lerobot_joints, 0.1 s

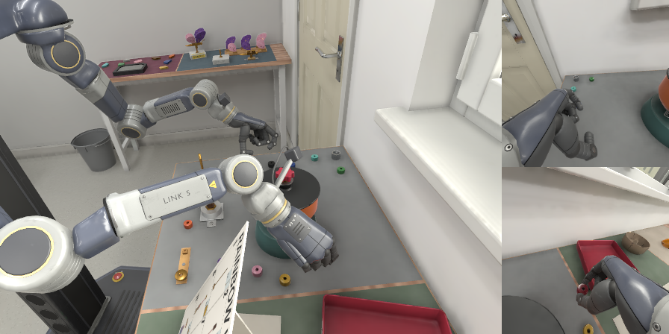R joints 12 64 -68 50 21 -63 89, 723 -111 92, 22 26 -94, 77 -64 1, 8, tips 15 30 124, 15 62 125, 7 44 64, -10 41 57, -21 41 52. L joints 59 30 -62 95 23 -62 50, 573 244 93, 25 -43 -87, -87 -50 0, 29, tips 16 -16 107, 16 -77 108, 6 -43 74, -10 -40 66, -21 -39 60. Torso joints 550. Base. Camera 676 -497 585, -15 80 -58, 99 12 -8
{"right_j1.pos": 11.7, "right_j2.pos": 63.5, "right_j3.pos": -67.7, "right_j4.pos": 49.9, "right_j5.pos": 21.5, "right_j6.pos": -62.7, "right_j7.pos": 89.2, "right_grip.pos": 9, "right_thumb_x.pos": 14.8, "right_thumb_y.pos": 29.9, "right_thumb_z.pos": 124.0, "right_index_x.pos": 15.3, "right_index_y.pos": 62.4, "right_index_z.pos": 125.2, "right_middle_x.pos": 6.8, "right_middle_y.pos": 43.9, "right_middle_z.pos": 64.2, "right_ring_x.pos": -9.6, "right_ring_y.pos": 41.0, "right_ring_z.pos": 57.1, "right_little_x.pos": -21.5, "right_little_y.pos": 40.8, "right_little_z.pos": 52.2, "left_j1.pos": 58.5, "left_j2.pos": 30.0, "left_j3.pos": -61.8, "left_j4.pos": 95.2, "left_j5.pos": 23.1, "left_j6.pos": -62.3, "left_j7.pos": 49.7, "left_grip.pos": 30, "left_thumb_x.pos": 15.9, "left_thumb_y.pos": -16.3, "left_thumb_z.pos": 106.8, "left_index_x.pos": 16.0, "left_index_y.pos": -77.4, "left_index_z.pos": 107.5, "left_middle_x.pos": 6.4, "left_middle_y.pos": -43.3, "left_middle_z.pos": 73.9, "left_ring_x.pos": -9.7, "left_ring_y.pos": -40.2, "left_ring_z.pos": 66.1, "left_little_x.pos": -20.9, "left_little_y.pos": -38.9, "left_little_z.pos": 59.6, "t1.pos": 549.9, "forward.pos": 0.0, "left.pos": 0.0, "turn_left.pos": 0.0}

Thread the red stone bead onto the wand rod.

{"right_j1.pos": 14.9, "right_j2.pos": 67.3, "right_j3.pos": -66.2, "right_j4.pos": 55.2, "right_j5.pos": 27.6, "right_j6.pos": -65.3, "right_j7.pos": 80.0, "right_grip.pos": 0, "right_thumb_x.pos": 16.8, "right_thumb_y.pos": 46.1, "right_thumb_z.pos": 119.3, "right_index_x.pos": 17.3, "right_index_y.pos": 47.4, "right_index_z.pos": 120.2, "right_middle_x.pos": 6.7, "right_middle_y.pos": 44.4, "right_middle_z.pos": 63.4, "right_ring_x.pos": -10.6, "right_ring_y.pos": 41.8, "right_ring_z.pos": 56.6, "right_little_x.pos": -21.3, "right_little_y.pos": 41.2, "right_little_z.pos": 51.4, "left_j1.pos": 58.5, "left_j2.pos": 30.0, "left_j3.pos": -61.7, "left_j4.pos": 95.2, "left_j5.pos": 23.1, "left_j6.pos": -62.3, "left_j7.pos": 49.8, "left_grip.pos": 31, "left_thumb_x.pos": 15.4, "left_thumb_y.pos": -16.3, "left_thumb_z.pos": 107.4, "left_index_x.pos": 16.0, "left_index_y.pos": -77.4, "left_index_z.pos": 107.5, "left_middle_x.pos": 6.4, "left_middle_y.pos": -43.3, "left_middle_z.pos": 74.0, "left_ring_x.pos": -9.7, "left_ring_y.pos": -40.3, "left_ring_z.pos": 65.4, "left_little_x.pos": -20.6, "left_little_y.pos": -38.9, "left_little_z.pos": 59.6, "t1.pos": 549.8, "forward.pos": 0.1, "left.pos": 0.0, "turn_left.pos": 0.0}
